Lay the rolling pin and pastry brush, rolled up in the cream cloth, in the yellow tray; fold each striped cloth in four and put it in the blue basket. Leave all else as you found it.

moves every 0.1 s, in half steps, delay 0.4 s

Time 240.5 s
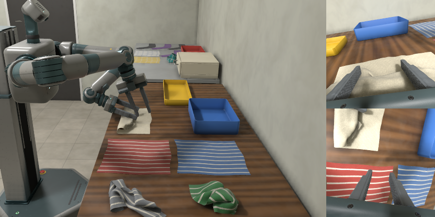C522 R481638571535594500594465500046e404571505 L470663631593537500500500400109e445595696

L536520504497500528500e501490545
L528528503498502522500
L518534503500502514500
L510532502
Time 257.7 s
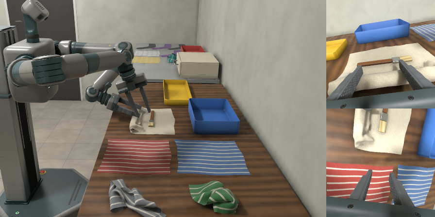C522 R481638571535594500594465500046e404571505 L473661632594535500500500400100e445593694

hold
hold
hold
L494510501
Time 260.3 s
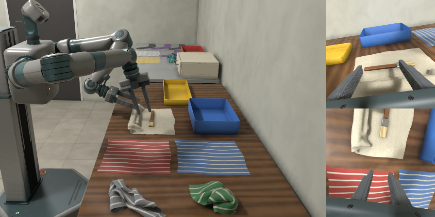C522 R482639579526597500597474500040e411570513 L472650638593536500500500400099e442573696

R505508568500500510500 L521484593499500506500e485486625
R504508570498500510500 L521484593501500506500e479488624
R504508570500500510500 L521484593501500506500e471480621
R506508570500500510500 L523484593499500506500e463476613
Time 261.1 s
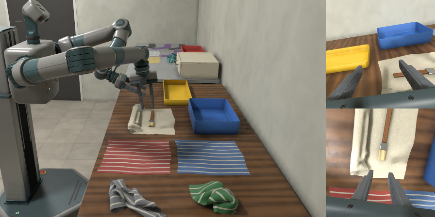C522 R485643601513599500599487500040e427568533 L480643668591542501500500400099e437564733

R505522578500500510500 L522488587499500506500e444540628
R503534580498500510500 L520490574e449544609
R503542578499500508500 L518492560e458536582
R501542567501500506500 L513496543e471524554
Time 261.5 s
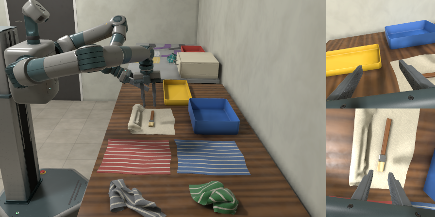C522 R486645613507600500600493501040e433569544 L484641683589545500500500400099e429564753

R500538551501500504500 L511496528e481512531
R499522530 L506496515e489504514
Le497504506
hold
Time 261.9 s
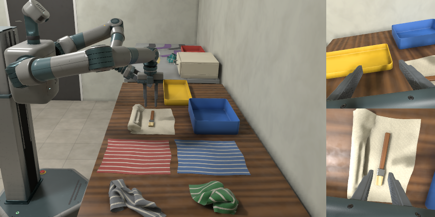C522 R487652626501600499600499501040e439573556 L487640694588547500500500400099e421569769

R498498500
L498498498
hold
hold
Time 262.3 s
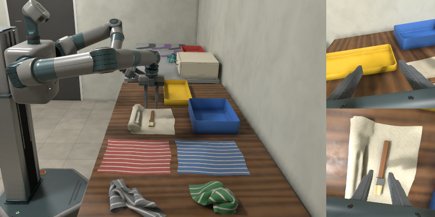C522 R488654630500600500600500501040e441575560 L488640696589547500500500400099e420569771

hold
R499498496 L499498496
hold
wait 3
R498508498500500500492
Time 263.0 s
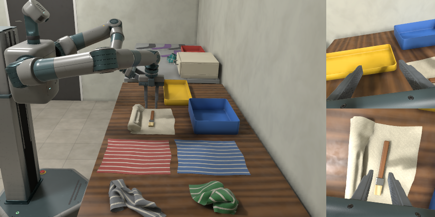C522 R488655630500600500600500501040e441575559 L488640696589547500500500400099e420570771

R498520498
R499538496500502500500
R499550496
R501556496
R501556496500502500500
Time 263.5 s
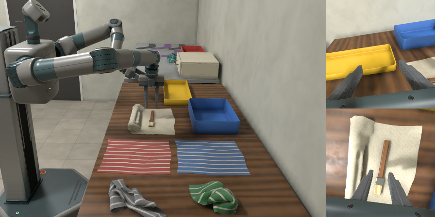C522 R488655629500600500600500501032e441575559 L488640696589547500500500400099e420570770

R501548496
R500540498502502500500
R500524498
hold
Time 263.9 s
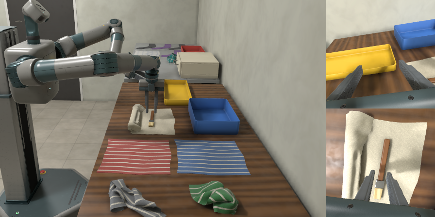C522 R488663629500600500600500500032e442580559 L488640696588547500500500400099e420570770

hold
hold
R498498500500500500496
hold
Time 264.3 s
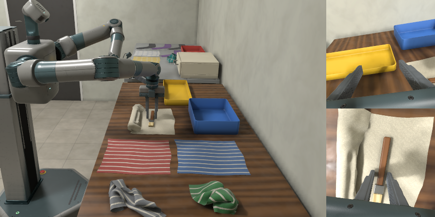C522 R488670629500600500600500499032e442584559 L488640696588547500500500400099e420570770

hold
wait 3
R498498500500500500496
hold
R498498500500500500496
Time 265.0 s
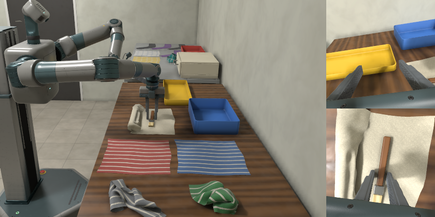C522 R488670629499600500600501499028e442584559 L488640696589547500500500400099e420570770

hold
R498498498500500500496
hold
R498498498500500500496
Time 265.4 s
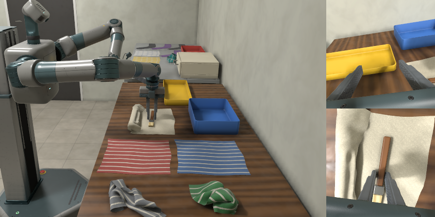C522 R488670629499600500600501499020e442584559 L488640696589547500500500400099e420570770

hold
hold
hold
hold
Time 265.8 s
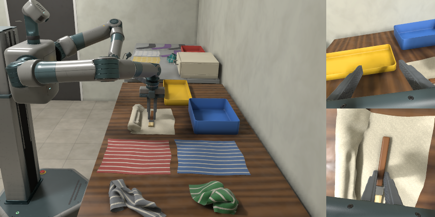C522 R488670629499600500600501499017e442584559 L488640696589547500500500400099e420570770

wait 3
R494492499500500498500
R492488501
R484484499
R476486500500500498500
R468490499
R464496498
R464498498
R464500498
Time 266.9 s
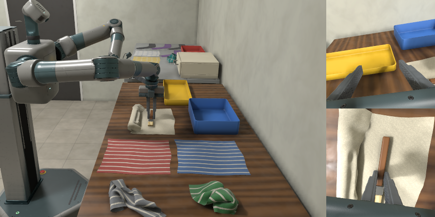C522 R487669629500600500600500499017e442582558 L488640696589547500500500400099e420570770

R466502498
R466504498
R472506499
R476506498
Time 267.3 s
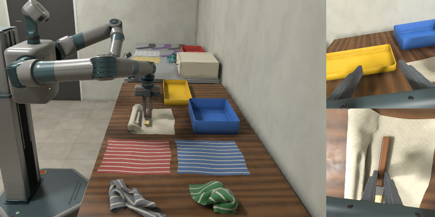C522 R482668629501600500600499499017e441581555 L488640696589547500500500400099e420570771

R484504499500498502500
hold
hold
hold
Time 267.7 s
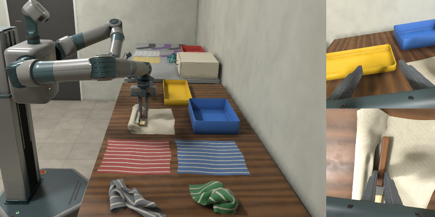C522 R477669629501600500600499499017e440581554 L488640696589547500500500400099e420570771

hold
R498500500500500498510
R498500500500500498505
hold
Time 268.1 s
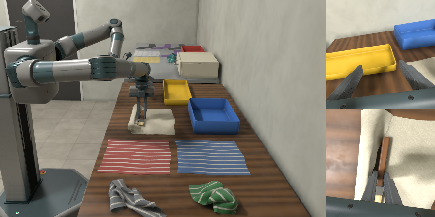C522 R475670629500600500600500500017e440581553 L488640696588547500500500400099e420570770

hold
R498496498
R498490498
R498476498e499484506
R498464500
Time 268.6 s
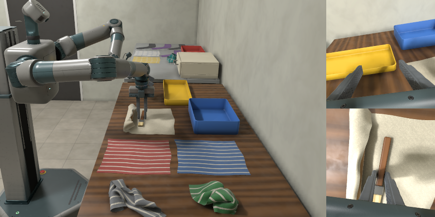C522 R475670629501600500600499500022e440581553 L488640696589547500500500400099e420570770

R498468500
hold
hold
hold
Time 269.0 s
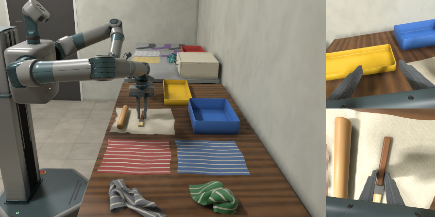C522 R475668628501600500600499500022e440579553 L488640696588547500500500400099e420570770

hold
R496490499499502496522
R492480499499502492500
R486468498500502486500
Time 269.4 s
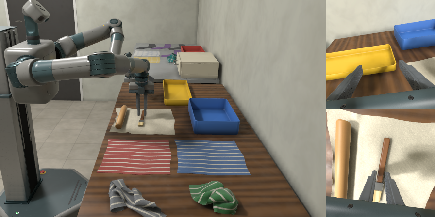C522 R475665628501600500600499500022e439578553 L488640696589547500500500400099e420570770

R480462497501500482500
R470464497500500476500
R462474498500500474500
R456484499501500472500
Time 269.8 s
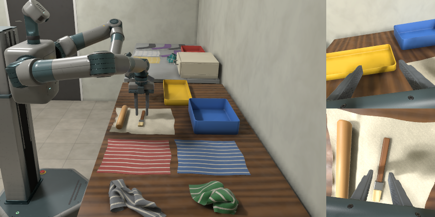C522 R475663628503600500600497499044e439576552 L488640696588547500500500400099e420570770

R454490498500500474500
R456498499500500474500
R462506500500500476500
R474516500501500482500
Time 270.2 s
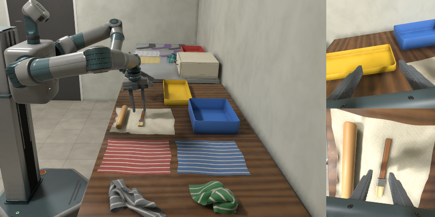C522 R470658628517599500599483499044e436570549 L488640696589547500500500400099e420570771

R488520500e505508507
R498516500
hold
hold
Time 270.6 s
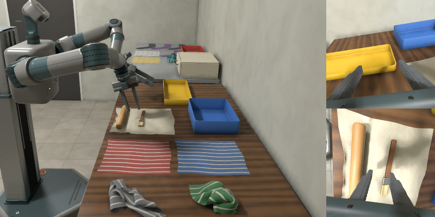C522 R464658628532595500595468499044e435568548 L488640696589547500500500400099e420570771

R498500498
hold
hold
hold
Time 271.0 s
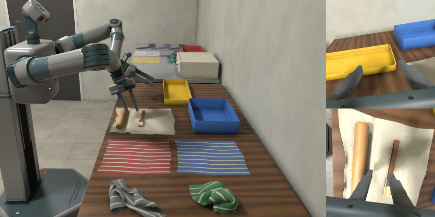C522 R463661628534594500594466499044e435569548 L488640696588547500500500400099e420570770

R506498499499500506496
R514498500498500512500
R526496502499500520496
R532496501500500526500
R538496500501500531500
R538500500501500533500
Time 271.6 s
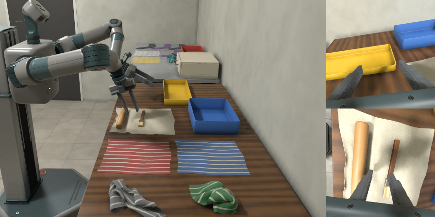C522 R464661628532595500595468499040e435569548 L488640696589547500500500400099e420570770

R536510502501500531500
R530520503500500526500
R524532504501500520497
R514538502500500514500
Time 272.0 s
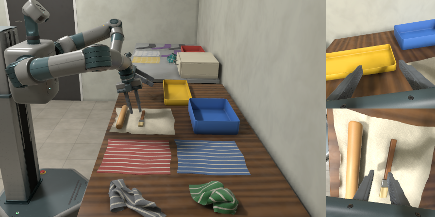C522 R469661628518598499598482499036e437572550 L488640696588547500500500400099e420570770

R508538499
R502532498
R500520500500500500500
hold
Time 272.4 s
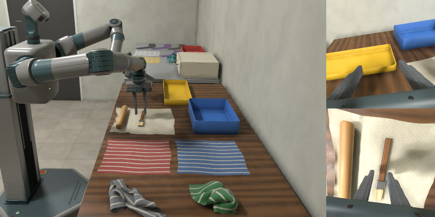C522 R475664629502600500600498499033e439577554 L488640696588547500500500400099e420570770

hold
hold
hold
R498498498500500500496
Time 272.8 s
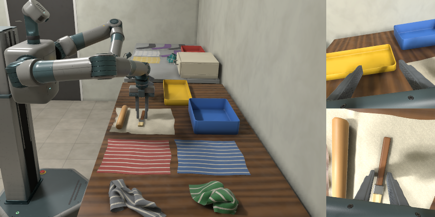C522 R475670629500600499600500499033e440580554 L488640696589547500500500400099e420570770

hold
R498498498500500500496
R498498500
R498498500500500500496
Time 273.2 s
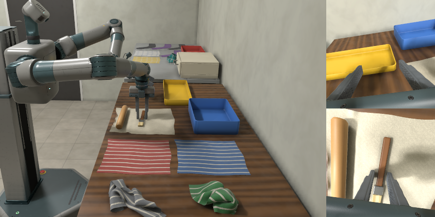C522 R475670629500600499600500499029e440580554 L488640696589547500500500400099e420570770

hold
R498498500500500500496
hold
R498498500500500500496
